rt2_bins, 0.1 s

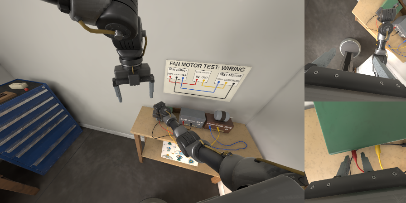R 689 -212 58, 24 -11 -96, -41 -91 1, 32. L 456 -26 525, 0 0 -100, 0 -100 0, 110. Camera 132 -19 771, 74 -17 -65, -22 -98 0

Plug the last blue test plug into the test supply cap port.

0 128 128 128 128 128 128 180 128 128 128 128 128 128 0
